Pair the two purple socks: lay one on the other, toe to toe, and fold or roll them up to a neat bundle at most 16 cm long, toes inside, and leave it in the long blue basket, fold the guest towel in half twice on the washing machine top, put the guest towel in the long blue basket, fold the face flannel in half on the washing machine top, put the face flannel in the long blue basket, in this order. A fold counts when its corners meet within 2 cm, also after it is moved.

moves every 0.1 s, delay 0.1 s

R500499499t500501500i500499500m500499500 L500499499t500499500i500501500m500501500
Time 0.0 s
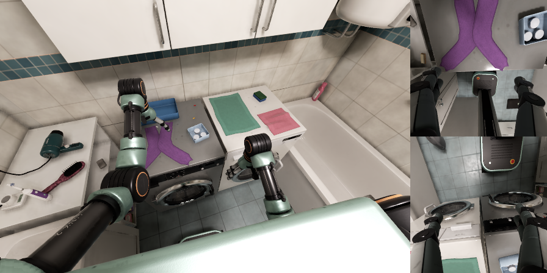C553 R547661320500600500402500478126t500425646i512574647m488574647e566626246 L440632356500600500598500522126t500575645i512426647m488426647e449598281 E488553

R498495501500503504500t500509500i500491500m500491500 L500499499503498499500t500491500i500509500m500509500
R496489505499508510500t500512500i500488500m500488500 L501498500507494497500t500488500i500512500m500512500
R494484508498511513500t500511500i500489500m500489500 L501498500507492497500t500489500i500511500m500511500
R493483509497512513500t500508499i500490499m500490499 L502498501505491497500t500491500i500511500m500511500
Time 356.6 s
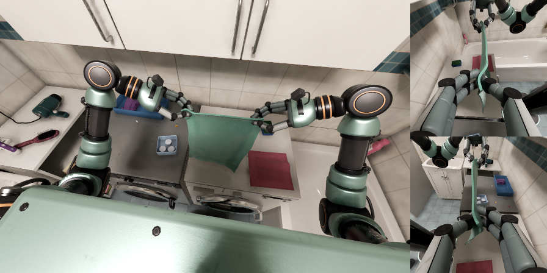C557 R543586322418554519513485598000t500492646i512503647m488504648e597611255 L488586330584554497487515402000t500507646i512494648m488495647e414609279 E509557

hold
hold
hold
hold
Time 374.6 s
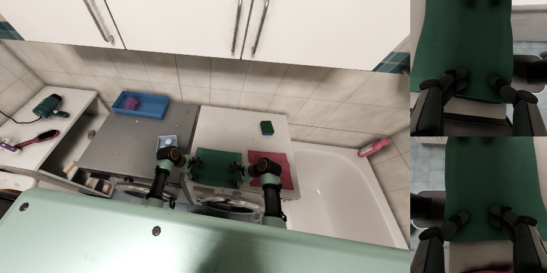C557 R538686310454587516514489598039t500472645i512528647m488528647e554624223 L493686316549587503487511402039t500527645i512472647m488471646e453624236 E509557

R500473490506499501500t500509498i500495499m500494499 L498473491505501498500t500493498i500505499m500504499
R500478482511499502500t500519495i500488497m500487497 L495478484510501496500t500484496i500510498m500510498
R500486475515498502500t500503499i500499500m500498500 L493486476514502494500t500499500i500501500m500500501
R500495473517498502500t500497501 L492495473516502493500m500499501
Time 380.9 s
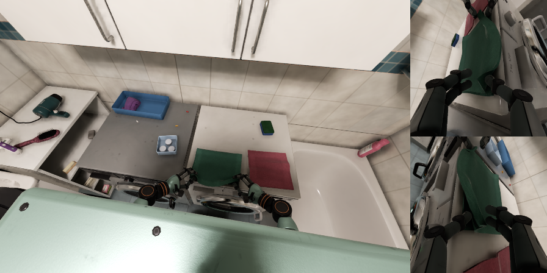C557 R542684303440548564509425566024t500479646i512520646m488520646e567619196 L487683309576544549492580441023t500520645i512480647m488481646e433618213 E509557

hold
hold
hold
hold
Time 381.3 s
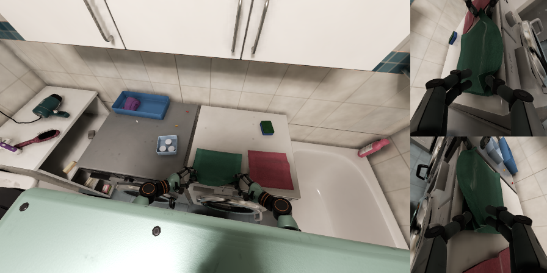C557 R542684303440550562509427567024t500479646i512520646m488520646e567619197 L487683310575545548492578438023t500521645i512480647m488481646e434618213 E509557

R500499498
R499499497
R500499497
hold
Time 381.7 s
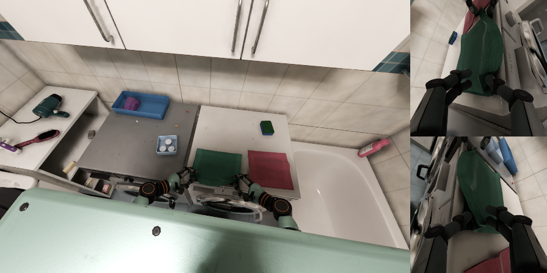C557 R541684302440550562509427568024t500479646i512520646m488520646e567618196 L487683309575545548492578438023t500521645i512480647m488481646e434618213 E509557

hold
hold
R500499502 L499500498
R500499504 L499501495
R500500505 L499501494
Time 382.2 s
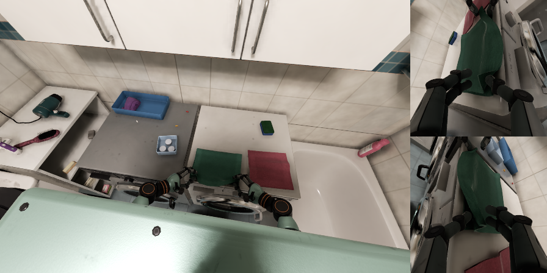C557 R542684302440550562509427567024t500479646i512520646m488520646e567618196 L487683309575545548492578438023t500521645i512480647m488481646e433618213 E509557

R500500504 L500500495
L500500497
hold
hold
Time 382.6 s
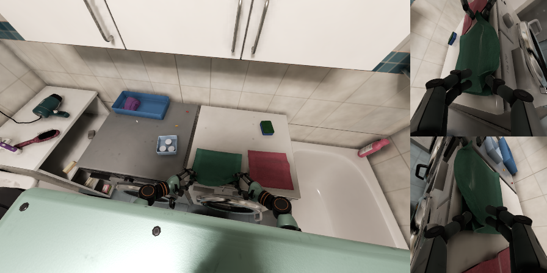C557 R542684304440550562509427567024t500479646i512520646m488520646e567619197 L487684307575545548492578439023t500521645i512480647m488481646e433617211 E509557

hold
R500500501497500501500 L500499501493501501500
R500501501493500501500 L500499502486501502500
R501501502492500501500 L500499504484500503500
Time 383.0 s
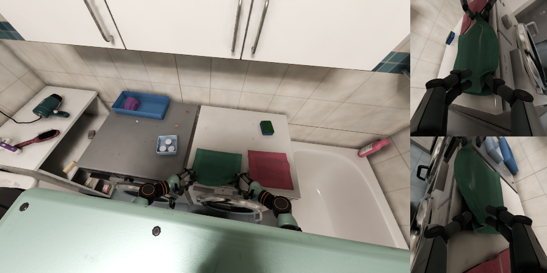C557 R542684304439551561510429570024t500479646i512520646m488520646e567619198 L487684307575549544491574433023t500521645i512480647m488481646e433617212 E509557

R501501502493500501500t500504500i500497500m500496500 L500500504485500502500t500497500i500504500m500503500
R500501500495500500500t500505500i500496500 L500500501490500501500t500496500i500505500m500504500
R499500498t500505500m500495500 L500501498496500501500i500505500m500504500
R499500497t500505500i500496500m500495500 L500501496t500496500i500505500m500504500
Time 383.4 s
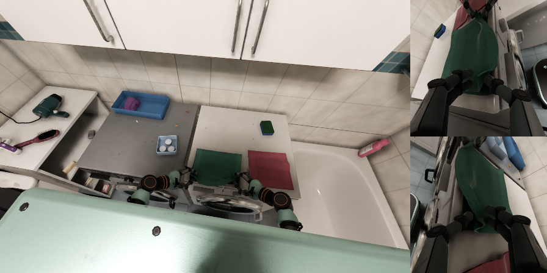C557 R542685304439556556510436576018t500482646i512518646m488517646e567620199 L487684308574558535490561421018t500518645i512483647m488483646e433619215 E509557

R500501496t500505500i500496500m500495500 L500501497t500496500i500505500m500504500
R500502497t500505500i500496500m500495500 L500501497t500496500i500505500m500504500
R500502497t500505500i500496500m500495500 L500501498t500496500i500505500m500504500
Rt500505500i500496500m500495500 L499501498t500496500i500505500m500504500
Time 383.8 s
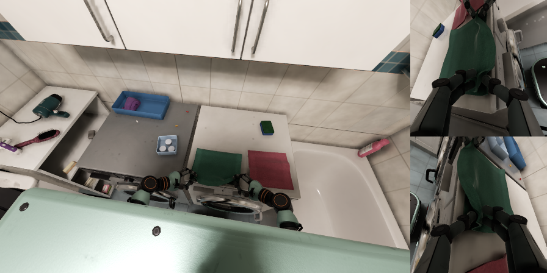C557 R542686303439556556510436576008t500488646i512513646m488512647e567620199 L487685307574558535489561421008t500514645i512489647m488487646e433619215 E509557

R499501497t500505500i500496500m500494500 L499501497t500496500i500505500m500504500
Rt500505499i500496500m500494499 L500501497t500496500i500505500m500505500
R500501498t500506500i500496500m500493499 L500501498t500496500i500506500m500505500
Rt500506499i500496500m500491498 Lt500495500i500506499m500505500
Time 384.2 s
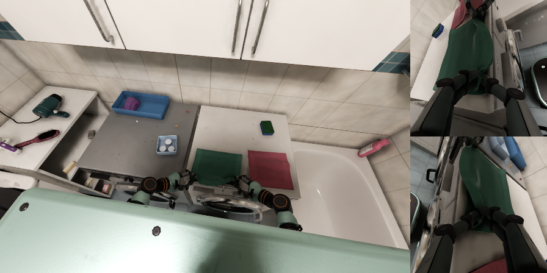C557 R541686303439556556510435576001t500492646i512509646m488511648e567620199 L487686306574558535489561421002t500511646i512493647m488491647e433618215 E509557

Rt500506499i500495500m500496498 Lt500496500i500507499m500506500
Rt500502499i500495500 Lt500499499m500507499
Ri500495500 Lm500509498
Rt500503499i500497500 Lt500485493i500512494m500511494
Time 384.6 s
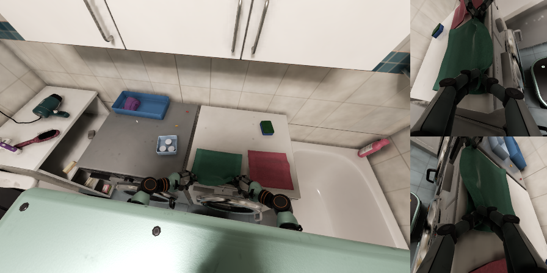C557 R542686302439556556510436576000t500494647i512504647m488512648e567620199 L487686306574558535489561421001t500512647i512495648m488493648e433618215 E509557

Rt500514493i500493496m500486494 Lt500474487i500519490m500518490
Rt500523486i500486491m500478490 Lt500467481i500524485m500523486
Rt500529481i500481488m500473486
hold
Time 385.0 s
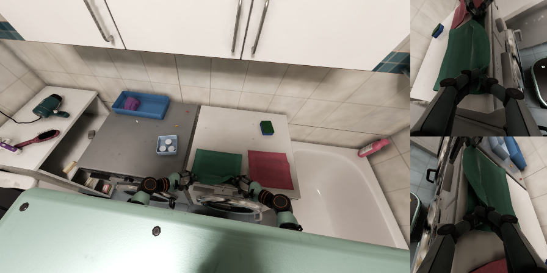C557 R542686302439556556510435576000t500497645i512501645m488512648e567620199 L487686306574558535489561421000t500510646i512495648m488494647e433618215 E509557

hold
Rt500524484
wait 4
R499494502499500501500 L500494503499500500500
R499488505497500501500 L500489506497500500500
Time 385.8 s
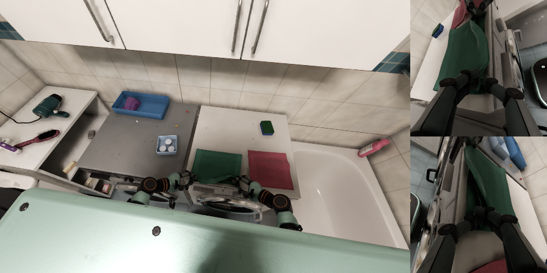C557 R541686302439556556510436576000t500499644i512500644m488511648e567620199 L487686306574558535489561421000t500510646i512495648m488494647e433618215 E509557

R500485507496499500500 L499486509496500500500
R500484508496499501500 L499484511497500500500
R501483510496500502500 L500483514497500500500
R502481512495499502500 L501482517496501500500
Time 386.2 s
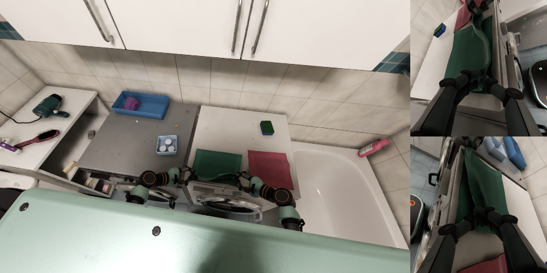C557 R541680306438558552511440579000t500499644i512500644m488510648e568620200 L487680310574560532489557418000t500510646i512495648m488494647e432619217 E509557

R503480513494499502500 L501481520496501499500
R504482512494499502500 L501482518497501499500
R502489508496499502500 L500489511
hold
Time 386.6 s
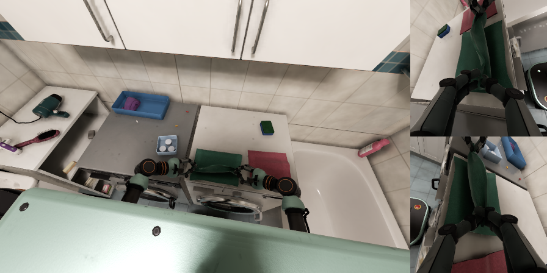C557 R543672311436561547511447584000t500499644i512500644m488510648e570621205 L487672318575561528489553416000t500510646i512495648m488494647e431621224 E509557

R500499498
hold
L500499498
hold
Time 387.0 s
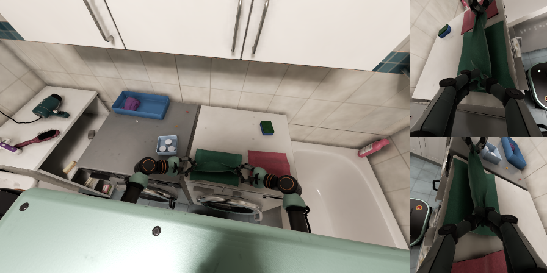C557 R543672311435561546511448585000t500499644i512500644m488510648e571622207 L487672318575561528489553416000t500510646i512495648m488494647e430621225 E509557

hold
L500499499
hold
hold
hold
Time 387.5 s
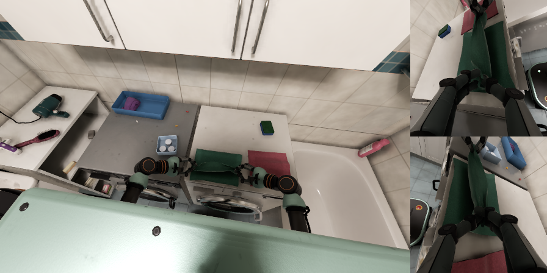C557 R543672311435561546511448585000t500499644i512500644m488510648e571622206 L487672318575561528489553416000t500510646i512495648m488494647e430621225 E509557

hold
R503488513497500500500 L501488513496500500500
R506476526494500501500 L503476526493500500500
R508471533493500502500 L504471534493501500500
R508472533492500502500 L505472534492501500500
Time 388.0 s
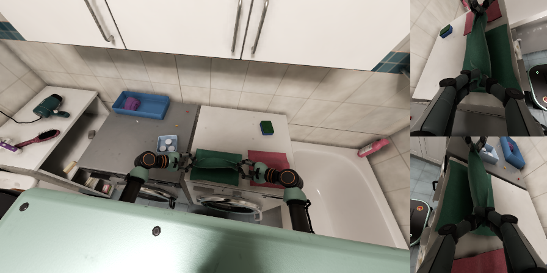C557 R544667317435562544512451587000t500499644i512500644m488510648e573623213 L488667324575562525489549413000t500510646i512495648m488494647e431623232 E509557

R507473532493500502500 L505473533492500501500
R507473531493499502500 L505473532493500501500
R507475532493499502500 L505475534493500500500
R507479535493500502500 L505479536493501500500
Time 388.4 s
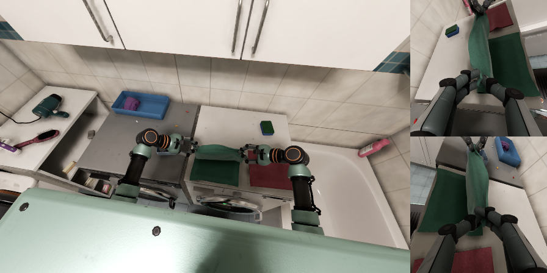C557 R547656330433565536512462592000t500499644i512500644m488510648e576624230 L490656337574565517488538408000t500510646i512495648m488494647e433624249 E509557

R506484538494500502500 L505484539493501500500
R506487540494500502500 L505487540494500499500
R506489541494500502500 L505489541494500499500
R506490541495500502500 L505491541494500500500
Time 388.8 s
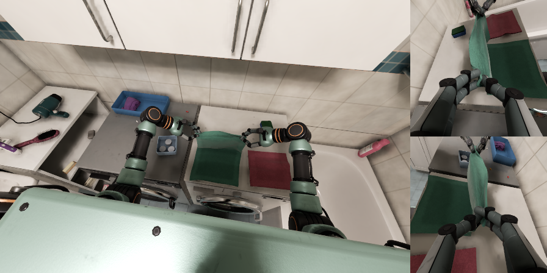C557 R549649346430566529513472595000t500499644i512500644m488510648e577620250 L492649354575565510487529405000t500510646i512495648m488494647e438620270 E509557

R507491541495500502500 L505490541494500500500
R507491540495500502500 L505491540495500500500
R506491536495500501500 L505492537495500500500
R505492534496500501500 L505492534495500500500
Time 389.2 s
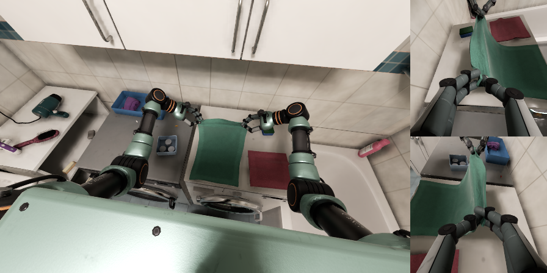C557 R552646363428565523513480597000t500499644i512500644m488510648e578609271 L494646371576565503487520403000t500510646i512495648m488494647e442610290 E509557

R503494524497500501500 L503493524497500500500
R501496510 L501496510499500500500
hold
hold
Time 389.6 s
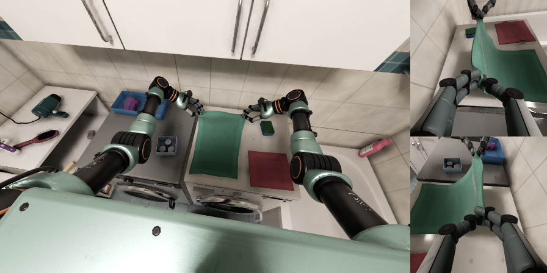C557 R553644374427565520513485598000t500499644i512500644m488510648e579597284 L495643382576565499486515402000t500509646i512496648m488494647e445598302 E509557

R500498497 L500498497
hold
hold
hold
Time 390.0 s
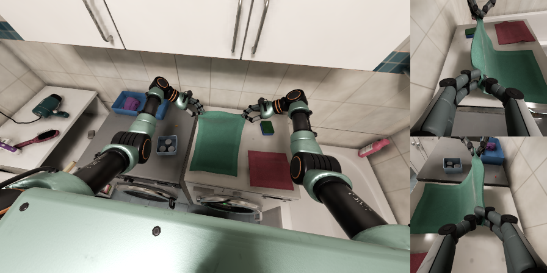C557 R553643374427565520513485598000t500499644i512500644m488510648e579597285 L495643382576565500487515402000t500509646i512496648m488494647e445598303 E509557

hold
hold
hold
hold
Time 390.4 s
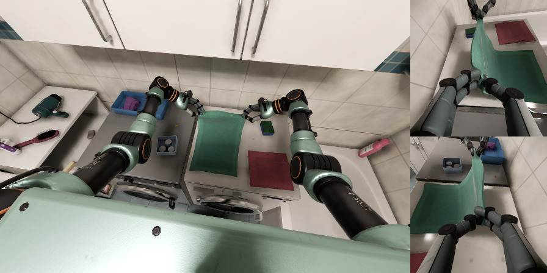C557 R553643374427565520513485598000t500499644i512500644m488510648e579597284 L495643382576565500487515402000t500509646i512496648m488494647e445598302 E509557

hold
hold
hold
hold
hold
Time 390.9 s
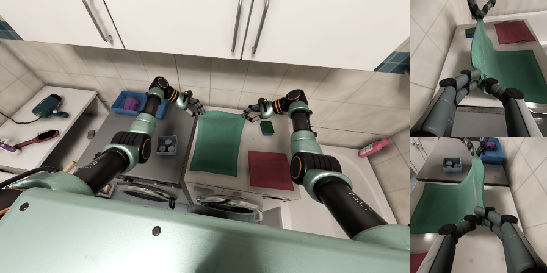C557 R553643374427565520513485598000t500499644i512500644m488510648e579597284 L495643382576565500487515402000t500509646i512496648m488494647e445598302 E509557

R494503485502500500500 L494503485502500500500
R489507472505500499500 L488507472505500499500
R486509463507500499500 L486509463507500499500
R486508460508500499500 L486509460509500499500
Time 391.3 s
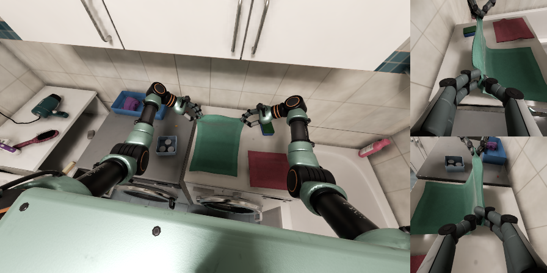C557 R550646367428565523513480597000t500499644i512500644m488510648e577604276 L492646374576565503487520403000t500509646i512496648m488494647e442605295 E509557

R488511460509500498500 L489511460510500499500
R491514460511500498500 L491514461510499499500
R493515462512500497500 L493515462511499499500
R494515462512501497500 L495515461512500500500
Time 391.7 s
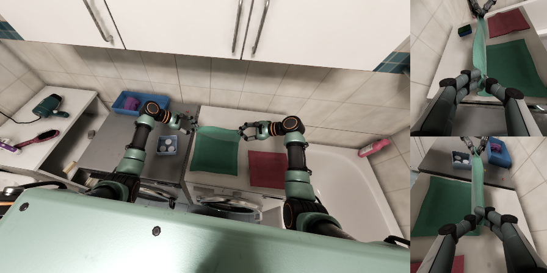C557 R546651351430563533513466593000t500499644i512500644m488510648e575618256 L488651359577563513488534407000t500509646i512496648m488494647e436618275 E509557

R495515463512501497500 L495515463513500500500
R495517464512500497500 L495517465513499500500
R495520467512500497500 L496520467512499499500
R496521472512501497500 L497521471512499499500
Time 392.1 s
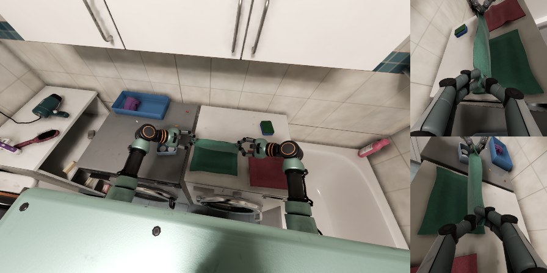C557 R544658336433560545512449585000t500499644i512500644m488510648e572624234 L486658344576560526489551415000t500509646i512495648m488494647e430623253 E509557

R497523475511501498500 L496523475512500499500
R497525477511500498500 L497525477511500499500
R497525479511500498500 L497525479511499499500
R497525479511501498500 L497525479511499499500
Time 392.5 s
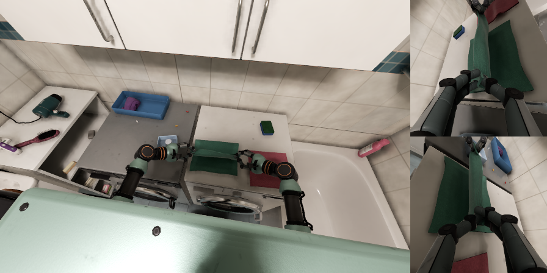C557 R543668326436554555510435576000t500499644i512500644m488510648e570624218 L485669334577553536490565424000t500509646i512495648m488494647e428623238 E509557

R498518484508501498500 L498519484508499500500
R499508492 L499508493504500500500
R500501499
R500500500500500500500
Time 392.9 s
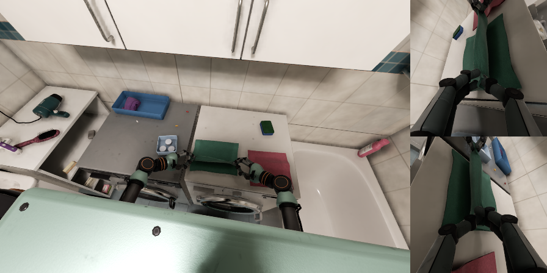C557 R542675322437550560509428569000t500499644i512500644m488510648e568623212 L484675330577549541491572431000t500509645i512495648m488494647e429622231 E509557

L500499500
R500499499
hold
hold
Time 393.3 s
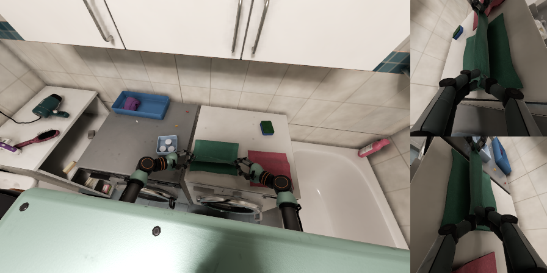C557 R542675322437550560509428569000t500499644i512500644m488510648e568623211 L484675330577549541491572431000t500509645i512495648m488494647e429622231 E509557

R500498499 L500499498
R500498499
hold
hold
hold
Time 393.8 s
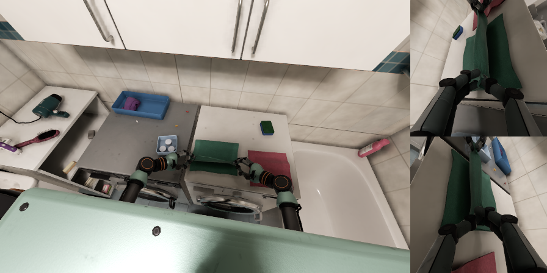C557 R542675322437550560509428569000t500499644i512500644m488510648e568623211 L484675330577549541491572431000t500509645i512495648m488494647e429622230 E509557

hold
R500500498501500500500 L499500498501500500500
R499507491504500499500 L499506491504499500500
R498515484506501498500 L498514483507499500500
R498517482507502498500 L498517480508499500500
R498516483507501498500 L498517482507499500500
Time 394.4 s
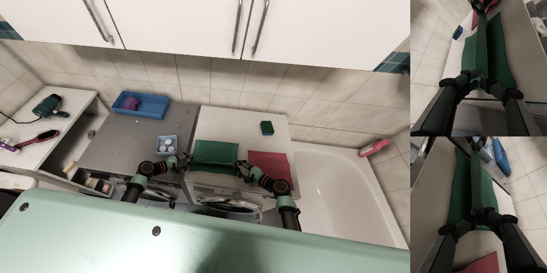C557 R542678318438548562509425566000t500499644i512500644m488510648e567622208 L484678326576547544491575435000t500509645i512495648m488494647e429621227 E509557

R499516487506501498500 L499516485506499500500
R499515490505501499500 L499515489505499500500
R499508494 L499509494503499500500
hold
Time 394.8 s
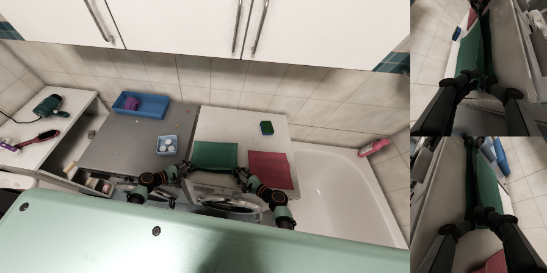C557 R541685313440543568508419558000t500499644i512500644m488510648e566622205 L483685320576543549492581442000t500509645i512495648m488494647e431621223 E509557

R500500499
L500500499
hold
hold
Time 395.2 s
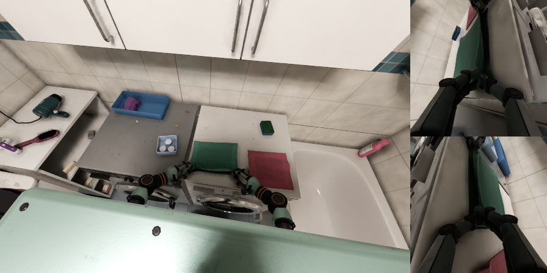C557 R541686312440543568508419558000t500499644i512500644m488510648e565622204 L483686320576542550492581442000t500508645i512495648m488494647e431621223 E509557

R500498501i500484491m500475487 L500499500t500472483i500525486m500523487
R500497501t500514491i500492495m500483491 L500498500t500480489i500516491m500515492
R500497501t500496499i500507500m500497497 L500497501t500497496i500499496m500499497
R500497501t500482502i500517502m500508499 L500497501t500510500i500487499m500488499
R501497501t500480502i500517502m500510499 L500496502t500513500i500486499m500487499
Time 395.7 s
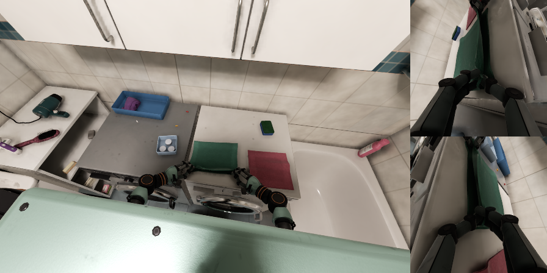C557 R541685313440543568508419558000t500498644i512502645m488510647e566622204 L483685320576542550492581442000t500508645i512494647m488493647e431621223 E509557

R501497500t500480502i500516503m500511500 L499496500t500514501i500486500m500487500
R505497493t500491500i500508501m500506500 L494497495t500510501i500494500m500494501
R509495487i500504500m500503500 L488496490t500509500i500495500m500496500
R512492486497500500500t500490500i500510500m500509500 L485493491497500501500t500517500i500490501m500490501
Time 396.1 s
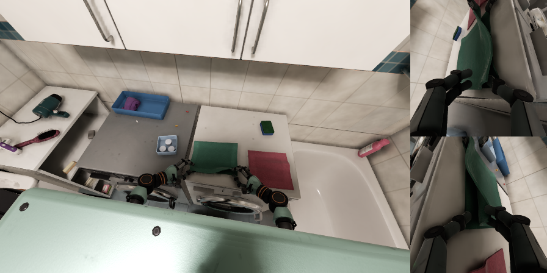C557 R542684312440543568508419558024t500478645i512519647m488520646e566621203 L482684320576542550493581442024t500522645i512480646m488480646e430620222 E509557

R512489493493500500500t500484500i500516500m500515500 L487489496492500502500t500523499i500484500m500484500
R509487504488500501500t500487500m500514500 L492486506487500502500t500521498m500486500
R507485514484501502500 L497485516484499503500t500515499
R506484519482501501500 L500484521483499504500t500498501
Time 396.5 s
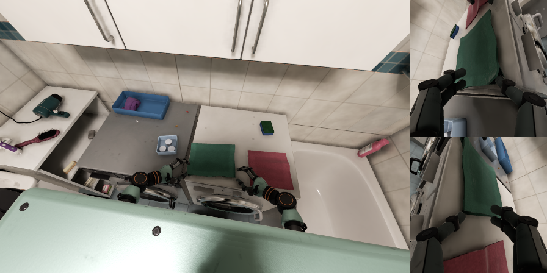C557 R547680310440549563508425566049t500465645i512532647m488532647e572620202 L477680319575549545491574434058t500543645i512468647m488467647e423619222 E509557

R506484520482501501500 L500484522483499504500t500491501i500499500
R506484519482501501500 L500483521482499503500t500490501
R506483518482501502500 L500483520482499503500
R506483518481501502500 L500483519482499504500
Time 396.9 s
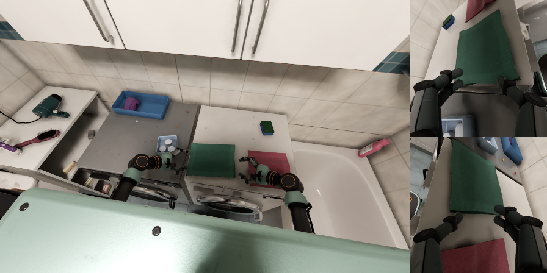C557 R549674317440563549510445583055t500463645i512535647m488536647e575622211 L477674327571563532488555417059t500540645i512464646m488464646e422621232 E509557

R505485517483501501500 L499485517484499504500
R503490510489501500500 L500490511490499502500t500499500
L500496504496500501500
hold
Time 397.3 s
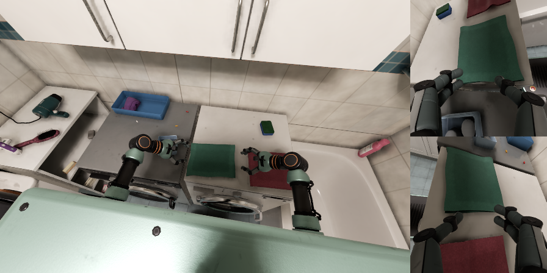C557 R551668324440572535512466593055t500463645i512536647m488536646e576624224 L476668334568572518488535407056t500538645i512464646m488464646e424622245 E509557

R499498497 L500498497
hold
hold
R500500501 L500500501
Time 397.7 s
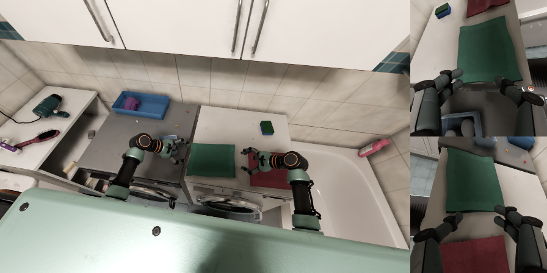C557 R551668324440572534512466593055t500463645i512536647m488536646e576624225 L476668334567572517487534407056t500537645i512464646m488464646e425622246 E509557

R500500501 L500500501
R500500500
hold
hold
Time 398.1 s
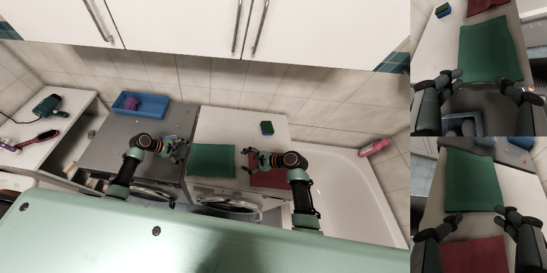C557 R551668324440572534512466593055t500463645i512536647m488536646e576624225 L476669334567572517487534407056t500537645i512464646m488464646e425622246 E509557

hold
R492505498498501498500 L508505513502497506500
R483512498495502495500 L516510527504495513500
R479515498494502494500 L520511532504494516500
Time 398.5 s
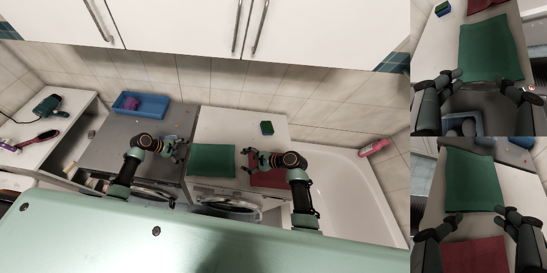C557 R550669324441573534513467593055t500463645i512536647m488536646e574624225 L478670337565574519488535407056t500537645i512464646m488464646e428623247 E509557

R480514498494502494500 L519512532504493516500
R480514497494502494500 L519512532504493516500
R480514497494502494500 L518512530504494515500
R484517497496501495500 L514514523504495512500
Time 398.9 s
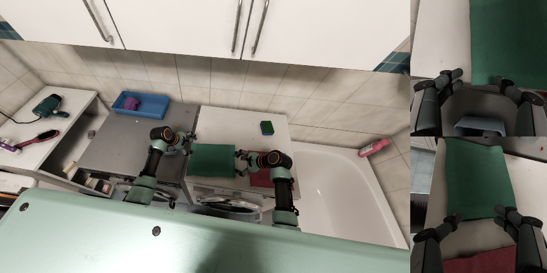C557 R542676323449581529513474596055t500463645i512536647m488536646e560625227 L485675351544585528488537408056t500537645i512464646m488464646e448624255 E509557

R490519498497501497500 L509517515503496509500
R495518498 L505517507
R499513500500500499500 L501513501
R504506504501500498500 L498507496500500501500
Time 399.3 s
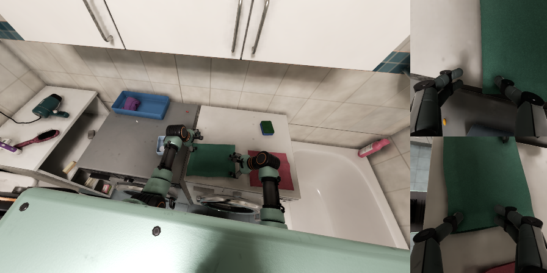C557 R537684322453585525513479597055t500463645i512536647m488536646e554624229 L490683359531589533488539409056t500537645i512464646m488464646e458622261 E509557

R507502509502500497500 L496503492
R510502512502501497500 L495502490499500501500
R511502513502501497500t500499501 L494502490498500500500t500503501
R510501513502500497500 L495502490t500504501
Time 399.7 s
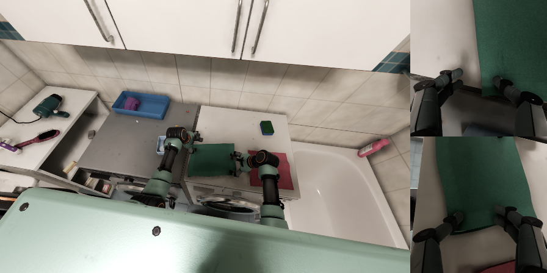C557 R539685326455585527513477596055t500463645i512536647m488536646e555624233 L489684357530589533488538408053t500534645i512464646m488464646e457622260 E509557

R508501513503500497500 L496501489498501499500t500505501
R508501513503501497500 L497501488498501498500t500506501
R508502513503501496500 L496502488498501498500t500506501
R507502514503501496500 L497502487498501498500t500506501
